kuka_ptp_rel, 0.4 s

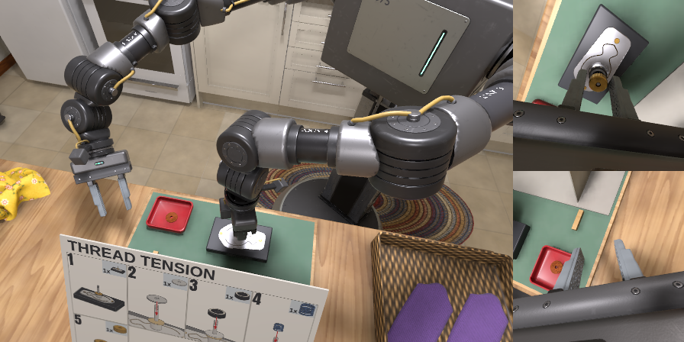R joints 83 25 -102 40 -42 37 -127, 759 -229 912, 27 62 -74, 92 -40 0, 44. L joints 91 -7 -110 64 -72 9 -51, 572 -13 884, 0 0 -100, 56 83 0, 33. Torso joints 757. Base. Camera 805 229 1540, -45 -41 -79, -72 69 6

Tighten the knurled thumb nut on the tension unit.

R: PTP_REL {A1 -0.36, A2 -0.31, A3 -0.13, A4 -0.60, A5 0.26, A6 0.19, A7 -0.16}
L: PTP_REL {A1 -0.36, A2 -0.03, A3 -0.29, A4 -0.23, A5 0.38, A6 -0.12, A7 47.91}
SET_torso({t1 3.8})
